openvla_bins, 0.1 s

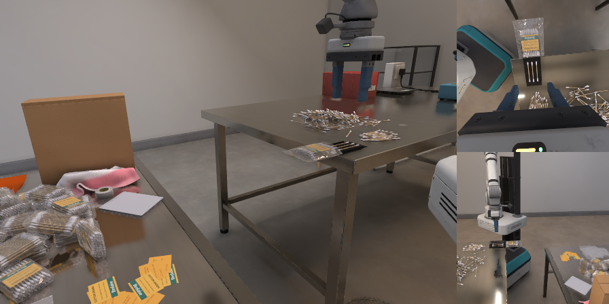R 277 -132 650, 3 95 32, -49 -26 83, 60. Camera 838, -4 -95 -31

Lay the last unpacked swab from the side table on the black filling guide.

done
